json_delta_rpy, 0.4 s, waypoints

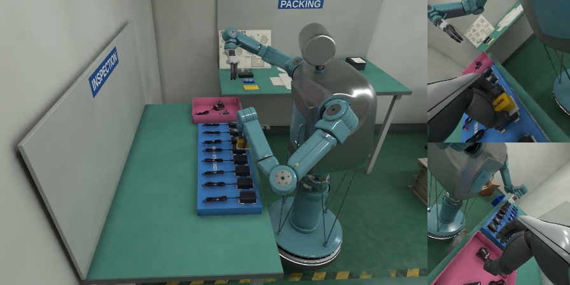R 409 -410 234, -1 1 -100, 0 100 1, 53, tips 15 12 124, 21 81 125, 4 81 125. L 398 43 88, 1 1 -100, 0 100 1, 24, tips 14 -27 124, 21 -66 125, 4 -66 125. Base. Camera 579 1112 838, -3 -82 -57, -100 4 0

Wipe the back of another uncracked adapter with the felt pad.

{"right": {"position": {"x": 0.4, "y": 0.0, "z": -0.1}, "grip": 0.56, "thumb": {"thumb_x": 0.1, "thumb_y": -0.8, "thumb_z": 0.0}, "index": {"index_x": 0.0, "index_y": 0.2, "index_z": 0.0}}, "left": {"position": {"x": 35.0, "y": 1.0, "z": -3.2}, "rotation": {"roll": 0.3, "pitch": 0.4, "yaw": -0.1}, "grip": 0.10, "thumb": {"thumb_x": 3.2, "thumb_y": -24.5, "thumb_z": -8.6}, "index": {"index_x": -0.7, "index_y": 17.6, "index_z": -5.9}, "middle": {"middle_x": 0.3, "middle_y": 8.7, "middle_z": -3.0}}}
